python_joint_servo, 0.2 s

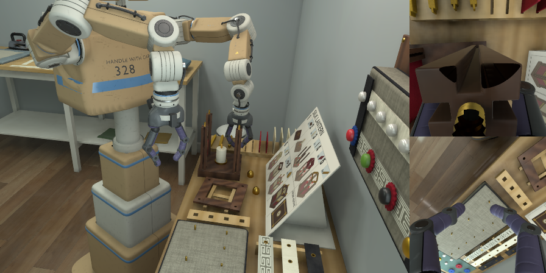R joints 120 13 -131 72 -67 38 73, 480 -238 251, -1 0 -100, 29 96 0, 36, tips 0 -26 146, 0 26 146. L joints 101 9 -128 84 -65 17 15, 399 216 95, -10 16 -98, 85 52 0, 10, tips 0 14 146, 0 -13 146. Torso joints 598. Base. Camera 1013 -745 668, -57 70 -43, 77 64 3
right.servo_j([2.100, 0.228, -2.290, 1.261, -1.163, 0.660, 1.273])
right.gripper.move(0.036)
right.move_thumb(0.000, -0.026, 0.146)
right.move_index(0.000, 0.026, 0.146)
left.servo_j([1.768, 0.157, -2.240, 1.469, -1.139, 0.297, 0.254])
left.gripper.move(0.010)
left.move_thumb(0.000, 0.014, 0.146)
left.move_index(0.000, -0.013, 0.146)
torso.move(0.598)
base.move(0.000, 0.000, 0.000)

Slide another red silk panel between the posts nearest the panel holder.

right.servo_j([2.101, 0.229, -2.290, 1.262, -1.163, 0.659, 1.273])
right.move_thumb(0.000, -0.027, 0.146)
left.servo_j([1.841, 0.175, -2.207, 1.514, -1.186, 0.340, 0.260])
left.move_thumb(0.000, 0.013, 0.146)
